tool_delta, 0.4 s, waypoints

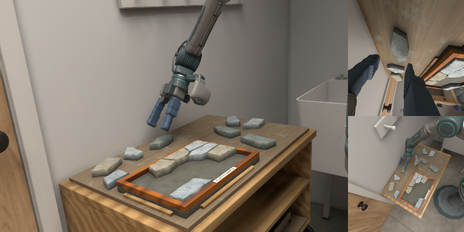R -62 315 1006, -40 80 -45, 67 -8 -74, 61. Base. Camera 397, -3 27 96, 100 9 0

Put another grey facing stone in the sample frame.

R522499515500500501500 B500501500
